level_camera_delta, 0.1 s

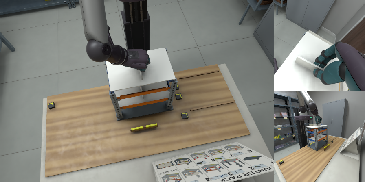R -27 664 475, 3 98 19, 98 -7 20, 0, tips 15 39 124, 23 55 125, 6 54 125, -10 42 56, -22 42 51. Base. Camera 992, -5 88 47, 100 5 0

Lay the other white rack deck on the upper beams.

R499509501499500500499t501513495i499493497m500493497r500500500l501499501
